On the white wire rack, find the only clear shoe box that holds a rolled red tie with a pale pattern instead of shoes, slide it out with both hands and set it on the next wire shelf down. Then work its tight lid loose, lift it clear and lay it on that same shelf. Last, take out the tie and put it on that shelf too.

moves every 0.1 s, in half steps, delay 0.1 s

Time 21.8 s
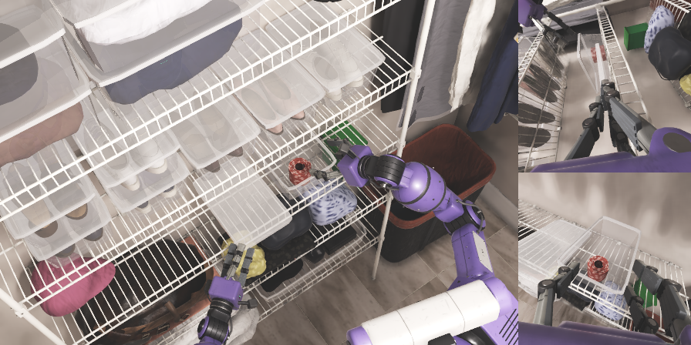C557 R514857496441557557570500572092e608880457 L453893442529500596500600500003e434867302

R448534530499514498500 L502514499
R459548538495504496500
R469556539485500490500
R474556532480498483500
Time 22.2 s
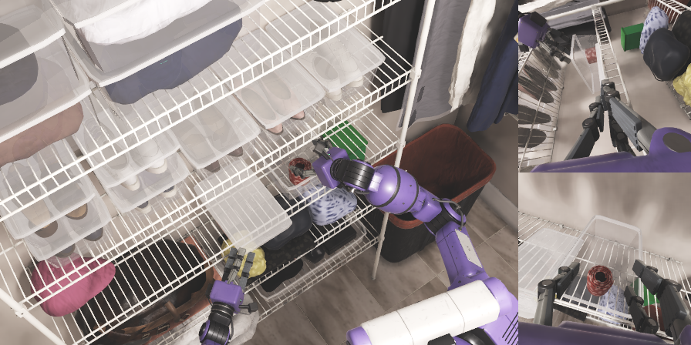C557 R503865503449561561577499564092e598880457 L454896441528500596500600500003e434868302

R484534517485498490500 L498500501
R495514503
R502500499500500500500
hold
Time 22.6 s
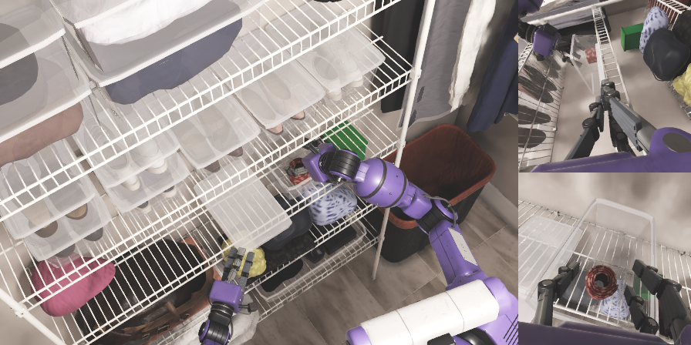C557 R500871506453569555576500565092e595878458 L453896441529500596500600500003e434868303

R499504503499500498500 L500500500500500500518
R492526511488500490500
R486546516477500483500e458484502
R489548510475500479500e457484500
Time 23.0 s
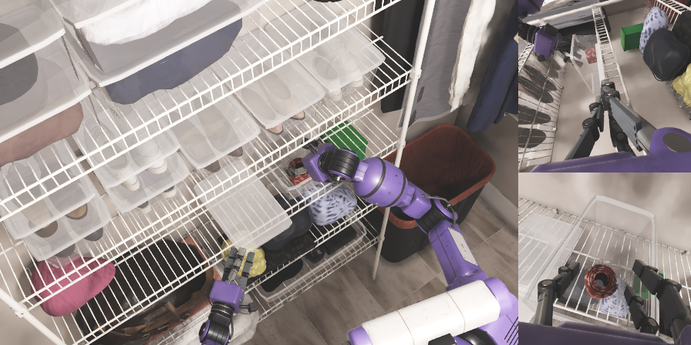C557 R499874508457574551576500565092e591877458 L453896441528500596500600500006e434868303

R499542498479500482500
R506526495487500489500 L498498496
R506514495493500495500e503490505 L496500488500500500503
R503504496e507490505 L492498468
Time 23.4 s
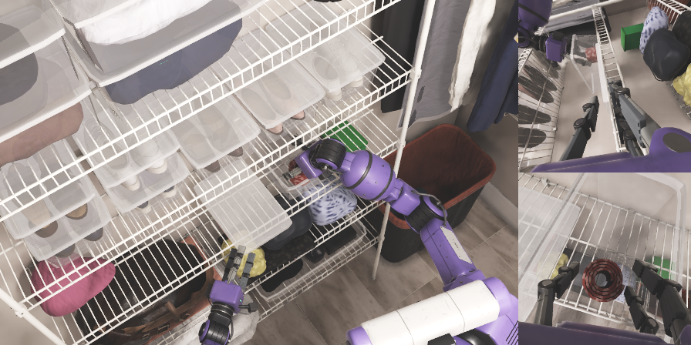C557 R499882508466585540576500565092e587874458 L453896441528500596500600500026e434868302

L486494451500500500540
L484486443500500500540
L485484445500500500540
L485480449500500500540
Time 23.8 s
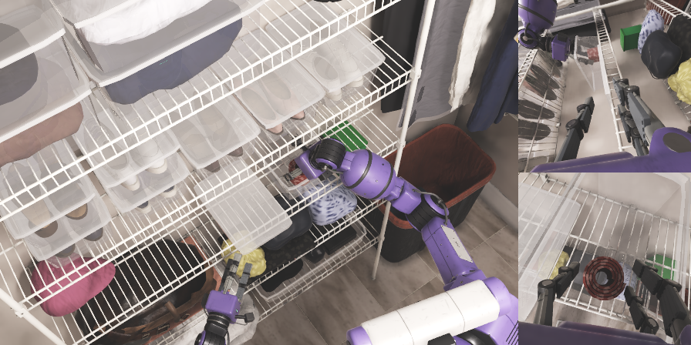C557 R499882507466585540576500565092e588874459 L450894430528500596500600500061e435860292

L487482453500500500540
L491488471502502499540
L497496490502502499540
L498500501500500500540
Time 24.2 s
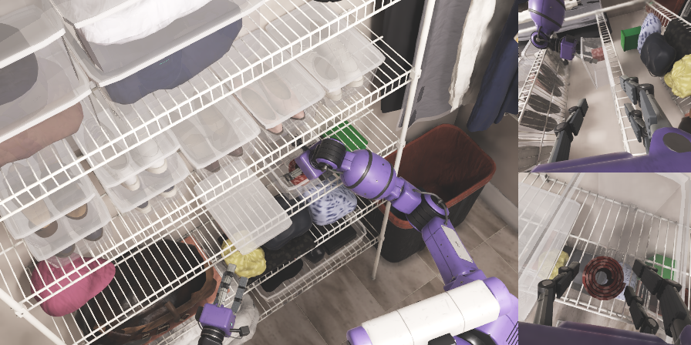C557 R499882507466585540576500565092e588874459 L448891422529500596500600500067e436854287

R501502502499500498460 L499500503500500500540
R500500500499500498460 L500500500500500500540
R500500500500500500460 L500500500500500500539
hold
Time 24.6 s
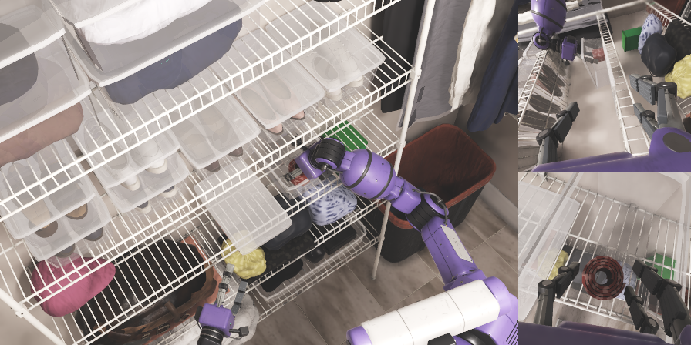C557 R499882508467586539576500565092e587873459 L448891422529500596500600500107e436854287

R500500500
R500500500500500500460
R500500500500500500468
hold
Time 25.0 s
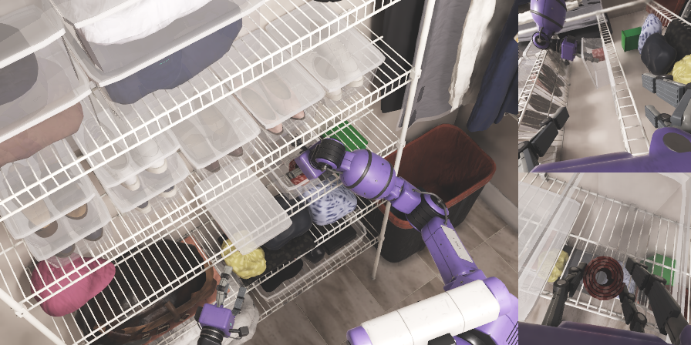C557 R499882508466585540576500565064e588873459 L448891422529500596500600500128e436854288

R500498500503500501500
R497484506508500507500
R492466511517500516500 L500500500
R502450499525500521500
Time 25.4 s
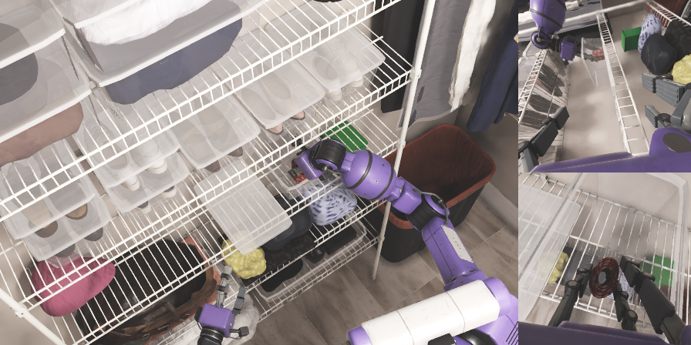C557 R499880508463582543576500565044e590874459 L448891423529500596500600500128e436854288

R513444482527500522500
R520442474528500524500
R524442472526500525500
R528444467522500520500e542522494
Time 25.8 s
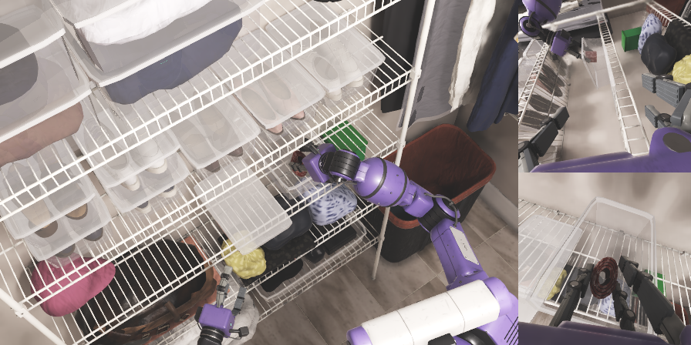C557 R502867505451564559576500565042e600879458 L448891422529500596500600500128e436854287

R529440465517500516500e530510498
R521432475511500508500e510484506
R511430490
R501454497
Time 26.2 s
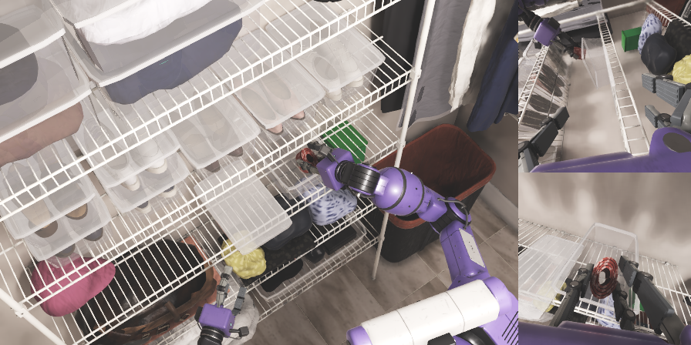C557 R507854499445552565576500564042e603876459 L448890422529500596500600500128e436854287

hold
hold
hold
R500498500
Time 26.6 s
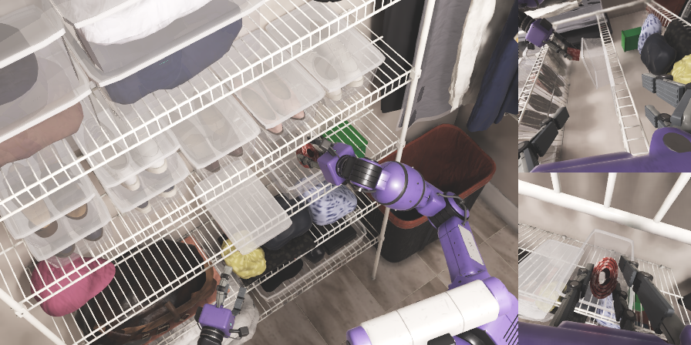C557 R507850499445553565576500565042e602875459 L448891422529500596500600500128e436854287

hold
hold
R498498501
R500498500
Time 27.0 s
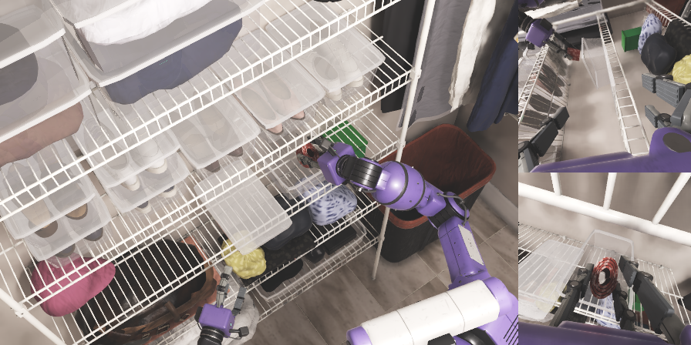C557 R507850499445553565576500565042e602875460 L448891422529500596500600500128e436854287

hold
hold
hold
R535500524
R573500550
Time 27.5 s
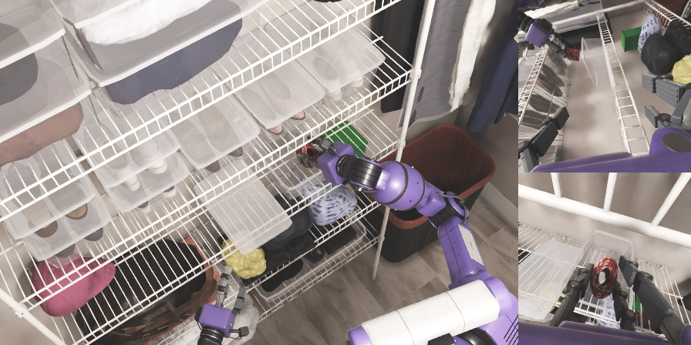C557 R507850499445553565576500565042e605875459 L448891422529500596500600500128e436854288

R592500560
R592500560
R589498557e567506485
R583502556
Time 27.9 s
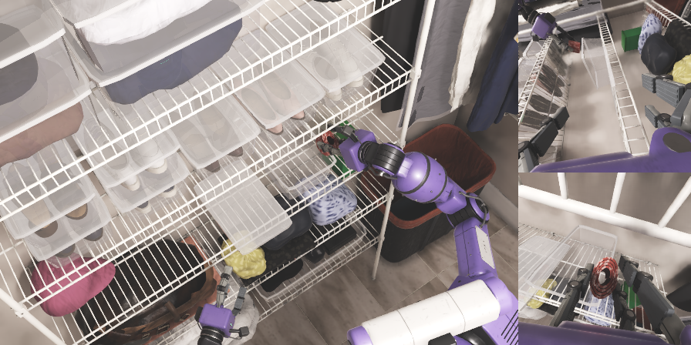C557 R527850512445553565576500565042e621876457 L448891422529500596500600500128e436854287

R578516549498502496500
R571534544495502494500
R556560534488500490500
R537584528484500486500
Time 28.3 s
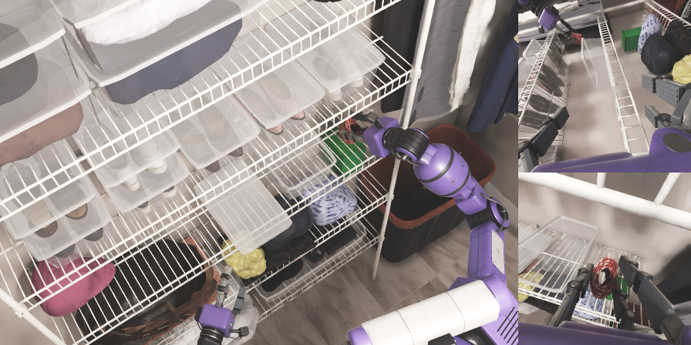C557 R543855522447556563576500565042e632877454 L448891422529500596500600500128e436854287

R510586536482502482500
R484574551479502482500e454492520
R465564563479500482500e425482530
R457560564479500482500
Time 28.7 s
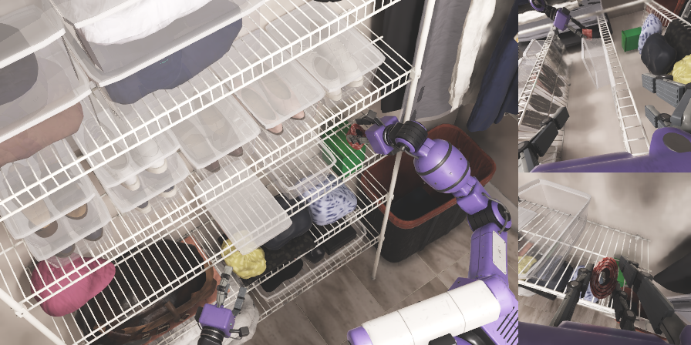C557 R544872531455571553576500565042e624876457 L448891422529500596500600500128e436854287

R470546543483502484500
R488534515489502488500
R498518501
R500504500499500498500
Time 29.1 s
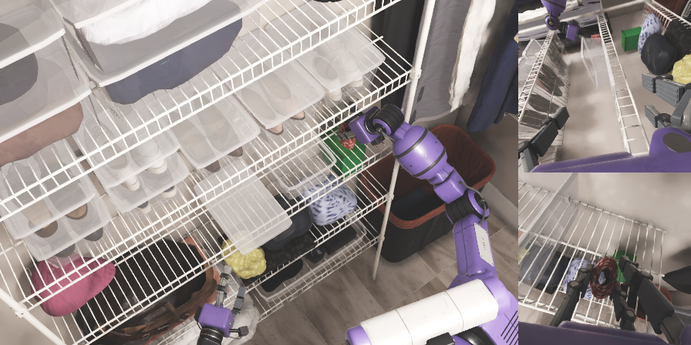C557 R539882539463581545577499564041e615872460 L448891422529500596500600500128e436854287

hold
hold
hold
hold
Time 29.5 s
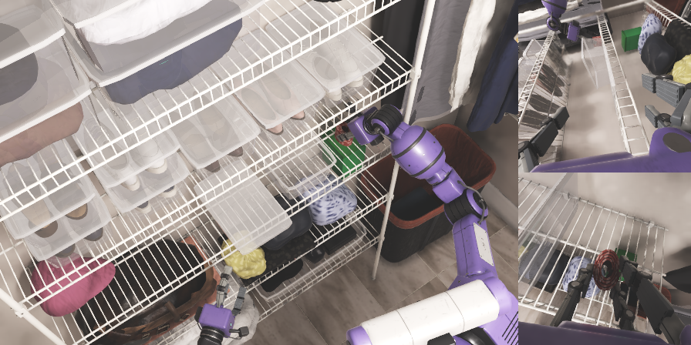C557 R539882539463582545576499564041e614872460 L448891422529500596500600500128e436854287

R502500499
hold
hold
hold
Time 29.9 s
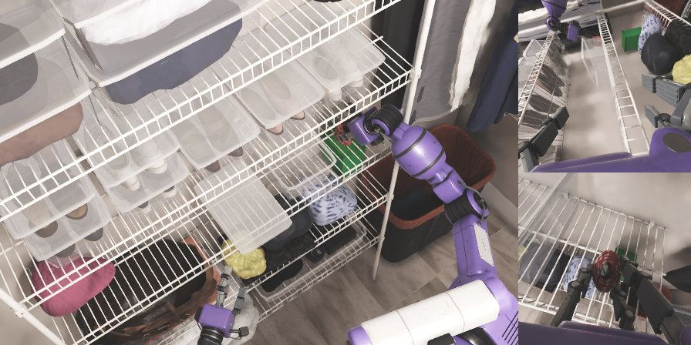C557 R539882539463582545577499564041e615872460 L448891422529500596500600500128e436854287

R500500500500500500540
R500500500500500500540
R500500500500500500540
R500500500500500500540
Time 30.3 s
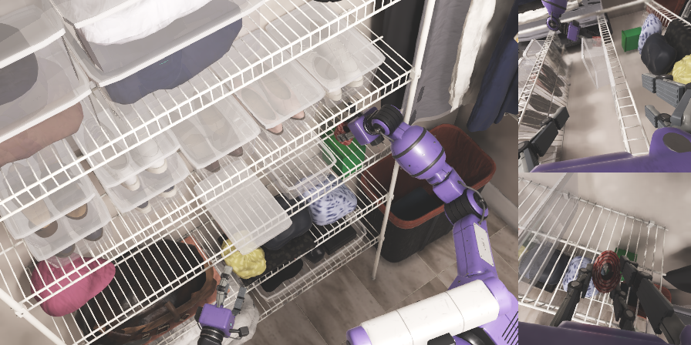C557 R539882539463582545577499564051e615872460 L448891422529500596500600500128e436854287

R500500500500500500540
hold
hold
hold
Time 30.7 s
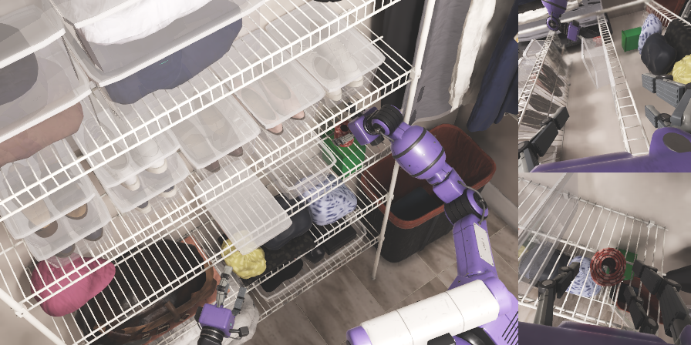C557 R539882539463582545577499564091e615872460 L448891422529500596500600500128e436854287

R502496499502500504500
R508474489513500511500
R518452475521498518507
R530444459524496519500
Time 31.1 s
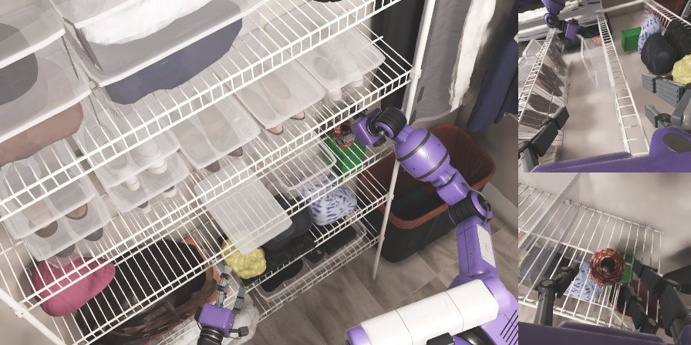C557 R540877536457575551576500565091e622875458 L448891423529500596500600500128e436854287

R541452449521494518522e575532467
R552464436515490515500e581530460
R561474427507486510537e587524454
R567476422506484508500e587520450
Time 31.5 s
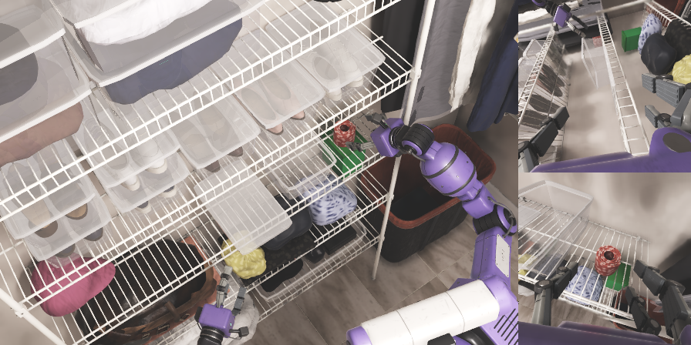C557 R552868523446563556572500570110e639881449 L448891422529500596500600500128e436854287

R564480424506484508500e578520450
R540488452e546512467
R512498485500496500500
hold
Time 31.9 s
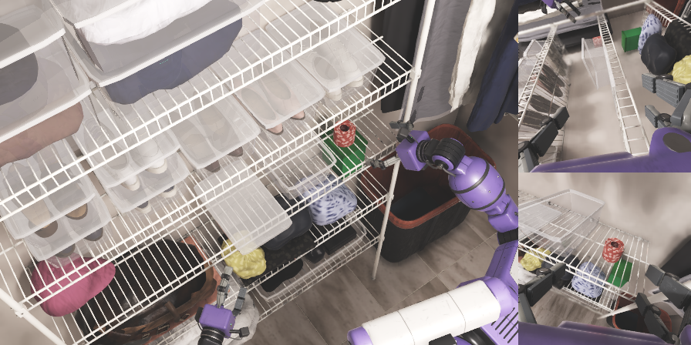C557 R561865512440558554567499574128e650883442 L448890422529500596500600500128e436854287

R497504504
hold
hold
hold
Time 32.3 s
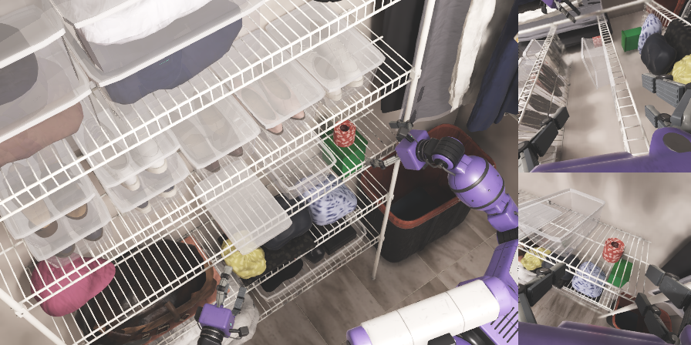C557 R561865512440559554567500575128e650883442 L448891422529500596500600500128e436854287

R501500502
hold
hold
hold
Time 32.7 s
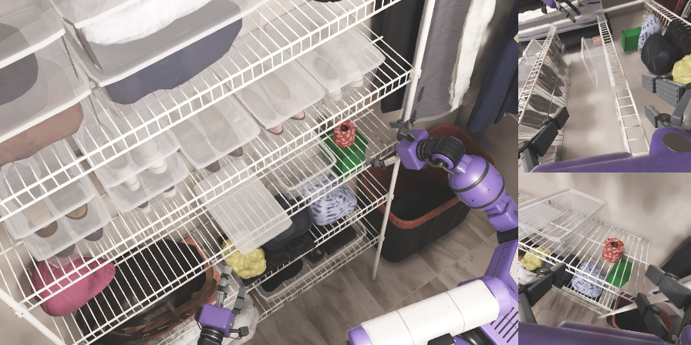C557 R561865513440559554567500575128e650883442 L448891422529500596500600500128e436854287

hold
hold
hold
hold
